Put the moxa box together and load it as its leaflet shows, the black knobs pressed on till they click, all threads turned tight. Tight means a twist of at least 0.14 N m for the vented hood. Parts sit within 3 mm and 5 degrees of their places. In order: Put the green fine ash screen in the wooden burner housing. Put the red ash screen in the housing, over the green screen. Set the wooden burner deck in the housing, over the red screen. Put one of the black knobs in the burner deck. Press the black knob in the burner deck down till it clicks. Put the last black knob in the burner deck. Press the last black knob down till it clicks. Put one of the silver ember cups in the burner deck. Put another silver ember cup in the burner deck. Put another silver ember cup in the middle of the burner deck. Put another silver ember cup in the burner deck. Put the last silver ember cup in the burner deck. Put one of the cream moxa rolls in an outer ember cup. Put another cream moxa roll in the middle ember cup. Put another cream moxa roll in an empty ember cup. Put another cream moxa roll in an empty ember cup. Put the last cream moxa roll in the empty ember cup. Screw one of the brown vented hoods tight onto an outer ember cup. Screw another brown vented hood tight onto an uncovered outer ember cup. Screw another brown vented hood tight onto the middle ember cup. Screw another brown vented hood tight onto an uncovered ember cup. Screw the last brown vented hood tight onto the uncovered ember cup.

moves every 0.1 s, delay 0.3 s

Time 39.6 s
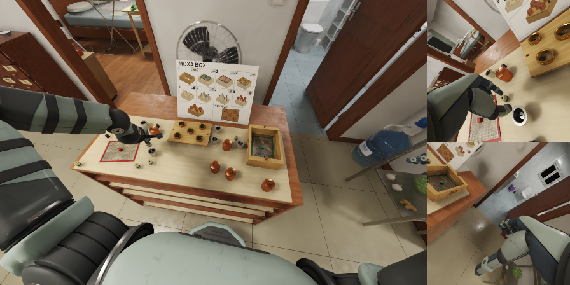C555 R628577283500600500523500597081t513490603i518589604m503590605r489590602e569500255 L418628346500600500545500411014t513479605i513442606m506463562r491466555e403528288 E511554

L445501498500483500500
L447500498500484500500
L458501498500488501500
L472502499500492501500e494508498
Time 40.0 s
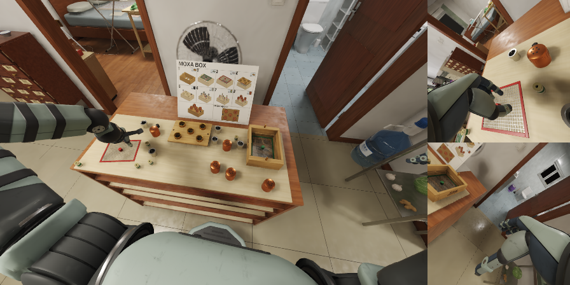C555 R628577283500600500523500597081t513490603i518589604m503590605r489590602e569500255 L398629346501600500563499422014t513479605i513442606m506463562r491466555e395532281 E511554

L487502499500496501500e497506500
L496500499
hold
hold
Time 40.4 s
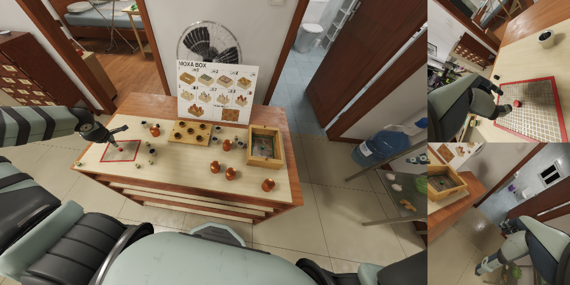C555 R628577283500600500523500597081t513490603i518589604m503590605r489590602e569500255 L385630346500600500572500431014t513479605i513442606m506463562r491466555e393535280 E511554

hold
hold
L502499499
L503499499
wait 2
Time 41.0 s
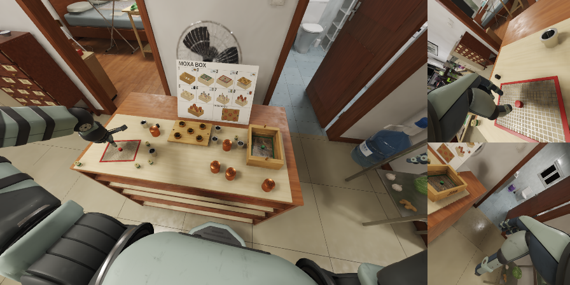C555 R628577283500600500523500597081t513490603i518589604m503590605r489590602e569500255 L385630346500600500572500431014t513479605i513442606m506463562r491466555e393534280 E511554

hold
L500506499
L501514498
L501520498
